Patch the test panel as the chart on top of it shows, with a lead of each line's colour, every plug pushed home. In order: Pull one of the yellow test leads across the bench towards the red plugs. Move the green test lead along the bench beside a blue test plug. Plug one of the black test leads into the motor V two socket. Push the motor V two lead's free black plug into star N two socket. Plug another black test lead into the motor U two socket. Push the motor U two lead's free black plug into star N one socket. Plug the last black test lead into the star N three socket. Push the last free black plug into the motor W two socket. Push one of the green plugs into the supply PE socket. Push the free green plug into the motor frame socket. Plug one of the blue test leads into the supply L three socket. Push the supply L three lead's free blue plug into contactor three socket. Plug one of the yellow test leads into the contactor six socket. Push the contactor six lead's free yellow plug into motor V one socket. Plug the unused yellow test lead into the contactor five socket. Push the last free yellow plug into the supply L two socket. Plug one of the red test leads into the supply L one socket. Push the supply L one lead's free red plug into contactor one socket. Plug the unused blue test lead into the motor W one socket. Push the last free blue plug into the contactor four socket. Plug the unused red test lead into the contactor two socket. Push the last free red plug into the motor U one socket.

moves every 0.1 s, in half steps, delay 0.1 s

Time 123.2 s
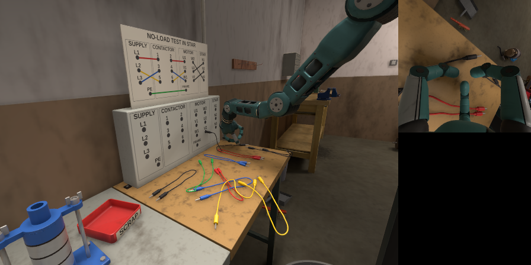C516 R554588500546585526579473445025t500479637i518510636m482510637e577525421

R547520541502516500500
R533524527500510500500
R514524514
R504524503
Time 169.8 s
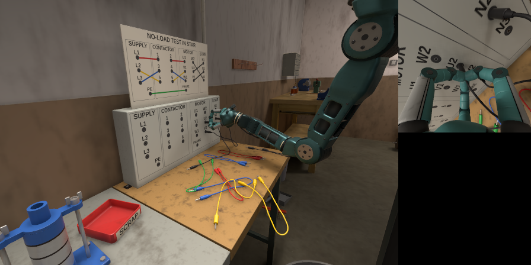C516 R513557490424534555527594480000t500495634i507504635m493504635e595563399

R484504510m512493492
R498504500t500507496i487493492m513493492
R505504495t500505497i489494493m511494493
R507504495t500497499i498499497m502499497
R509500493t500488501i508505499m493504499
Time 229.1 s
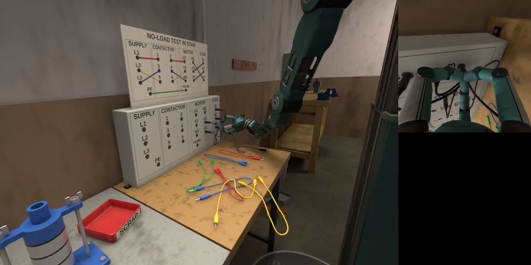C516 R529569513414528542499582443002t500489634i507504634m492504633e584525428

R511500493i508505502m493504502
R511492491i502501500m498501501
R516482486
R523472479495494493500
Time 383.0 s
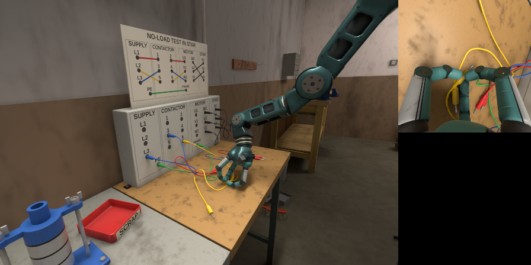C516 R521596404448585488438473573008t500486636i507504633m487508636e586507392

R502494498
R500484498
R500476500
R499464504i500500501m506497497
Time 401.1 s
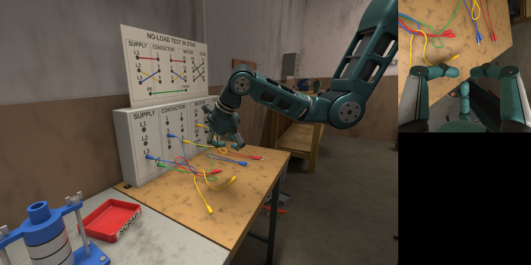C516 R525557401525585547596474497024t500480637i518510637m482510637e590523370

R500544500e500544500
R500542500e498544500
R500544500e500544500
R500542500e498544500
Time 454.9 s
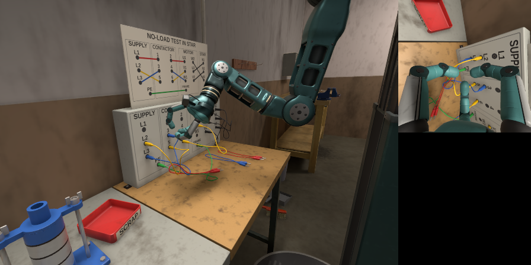C516 R480543397426567505473463589024t500479637i518510636m482510636e575527394

R542532518518444533500
R538530515534448535500
R531528512545452528500
R525524511549454523500
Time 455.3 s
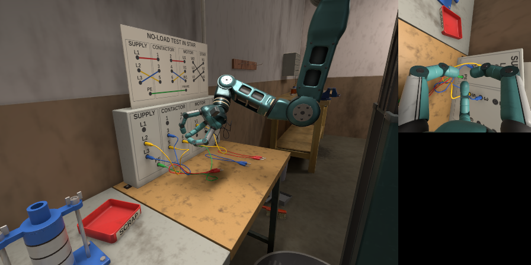C516 R488549400417552480449446567024t500479637i518510636m482510636e582528394

R518520513552454517500
R516518512555452514500
R515514510555450510500
R515514510553448507500
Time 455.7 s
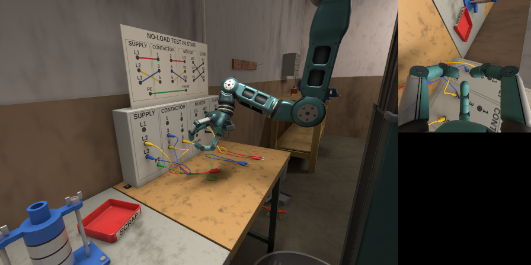C516 R492553403419550470443422524024t500479637i518510636m482510636e584528393

R513514510552448503500
R513516508551448499500
R513514508549446495500
R513514510546446490500
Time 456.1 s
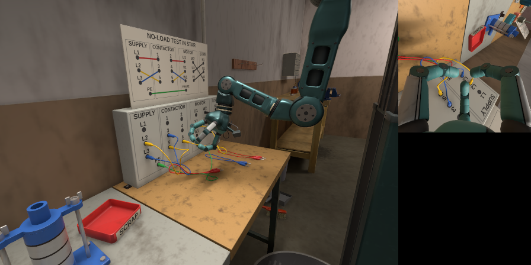C516 R495557405430561462446421472024t500479637i518510636m482510636e582528393

R513516512544446486500
R513520510543444484500
R514520512539442479500
R514520512536444473500
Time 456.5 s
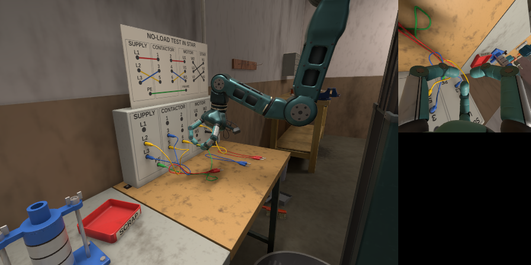C516 R499561407452578461459441431024t500479637i518510636m482510636e577527395

R514522514533444468500
R514526514529444464500
R512528516524446459500
R510526516519448452500
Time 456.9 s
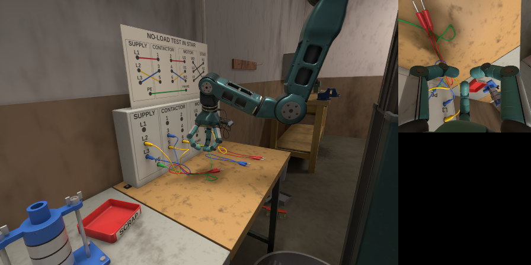C516 R503567410491595470486469406024t500479637i518510636m482510636e566525396

R508526515509454447500
R506524515504458442500
R504524515500460443500
R504522513499456451500
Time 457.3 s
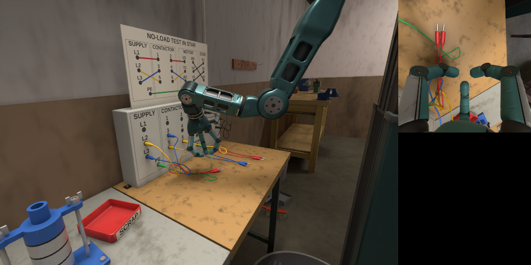C516 R506571413530593478505476403024t500479637i518510636m482510636e554520397

R506524515500446472500
R508526517501434492500
R505530519501428504500
R499528522501430506500
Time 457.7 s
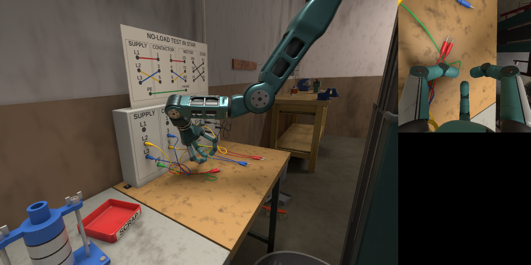C516 R507576417556583496535472411024t500479637i518510636m482510636e547517396

R489524525499446506500
R480518526499464504500
R483510518500482502500
R493504507
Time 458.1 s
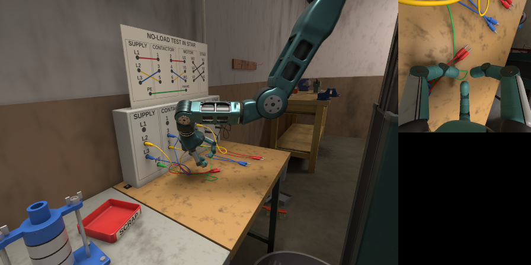C516 R505581423550585517568474431024t500479637i518510636m482510636e554520394

hold
hold
hold
hold
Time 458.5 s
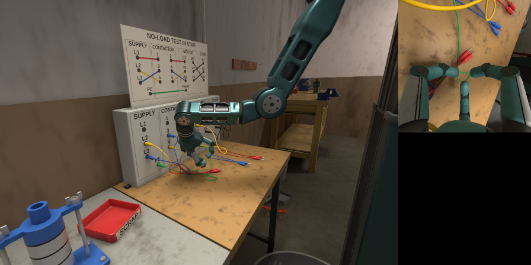C516 R504581424550585519570474433024t500479637i518510636m482510636e553520394

hold
R515514508t500494500i505503500m495503500
R532526517500498500500t500492500i507504500m493504500
R544532520i507504500
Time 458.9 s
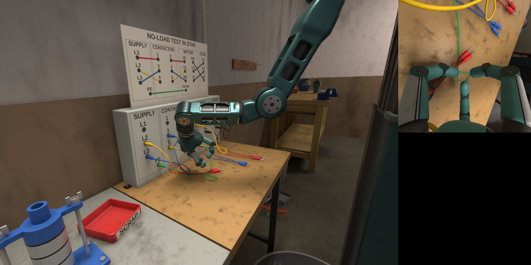C516 R505582424550585519570474433026t500478637i518511636m482511636e554521394

R542532520500498502500
R540532520500498502500
R536532519500498500500
R524532513
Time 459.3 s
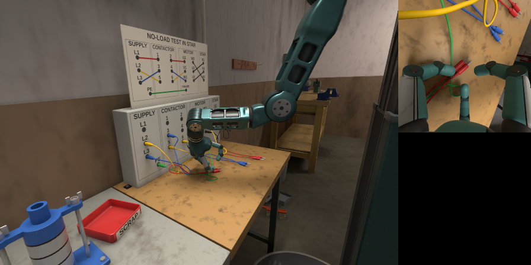C516 R514589428549585519571474434040t500471637i525514636m476514636e562524395

R509530505500498500500
R502524500
R498516500
hold
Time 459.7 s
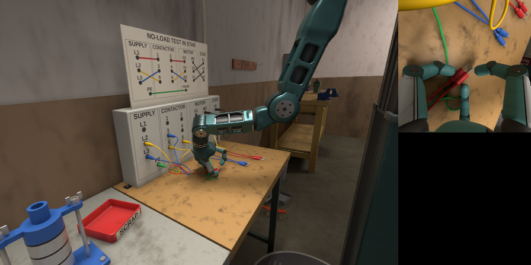C516 R517594430549585520571474435040t500472636i525515636m475514636e564524395

Rt500504501i498499500m502499500
Rt500506501i496497500m504498500
Rt500505501
Ri496497500m504498500
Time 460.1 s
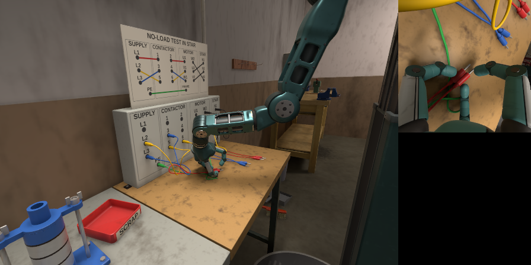C516 R516595430548586520572475435036t500476636i524514636m476514636e564524395

Rt500502501i496497500m504498500
Ri496497500m504498500
Rt500502500i496497500m504498500
Rt500503500i496497500m504497500
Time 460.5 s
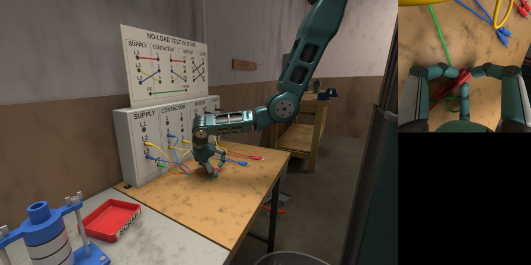C516 R516595430548586519572475435028t500479636i519511637m479512637e564524395

Rt500503500i496497500m504497500
Rt500498500i496497500m500500499
Rt500498500i496497500m499500499
Ri496497500
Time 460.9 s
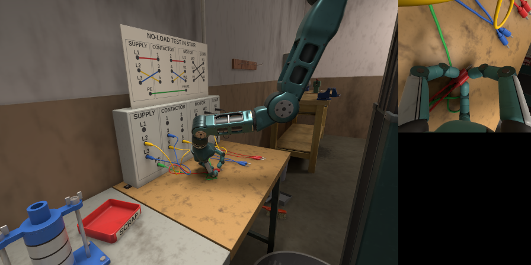C516 R516595430548586519572474435022t500480637i514508637m481511637e564524395

Ri495497500
Ri495497500
Rt500501500i498499499m501499500
Rt500504499i496498497m505497498
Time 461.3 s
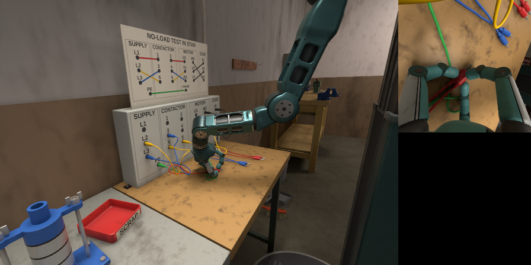C516 R517595430548585520572474435019t500479636i509505637m481511636e564524395

hold
Rt500504499
R502504498t500505498i497498498m506497497
Ri497498498
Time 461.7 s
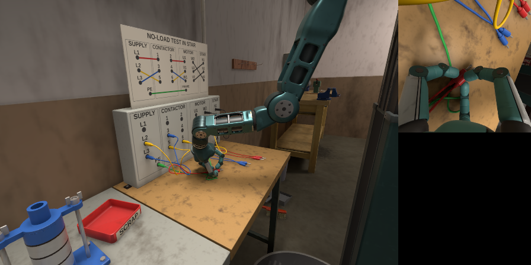C516 R516595430548585520572474435016t500480636i506504634m481511636e564524395

Rt500506497i496498498m507496496
Rm508495496
Rt500507497i497498498m509495495
Rt500508496i496498498m510494494
hold
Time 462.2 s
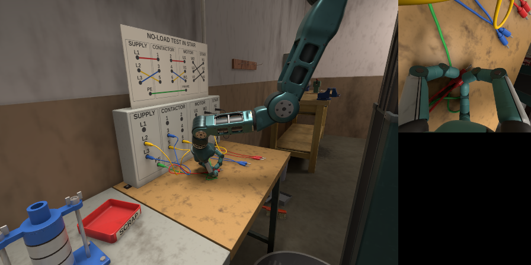C516 R516595430548585520572474435012t500480636i503502632m482510636e564524395

Rt500509495i496498498m511493493
hold
R504500499
R504492499
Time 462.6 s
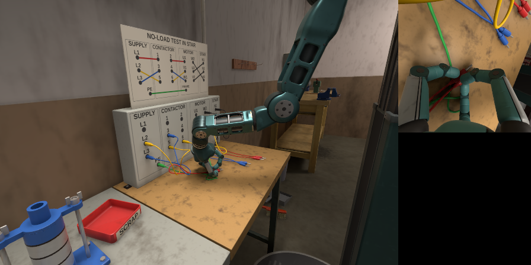C516 R516595430548585519572474435010t500481637i500500630m482510636e564524395

R513490496500504498500
R525492491500508498500t500508496i500500502m510494494
R542498488500514500500m509495495
R553498485500516500500
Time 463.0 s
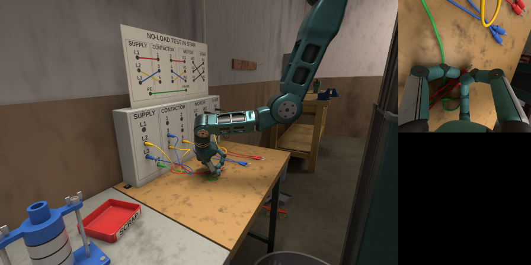C516 R520594429550585518569474432010t500481637i499500630m482510637e566525395

R559500482500518500500
R561500482500520498500m510494494
R561500482500520498500
R559500482500518500500
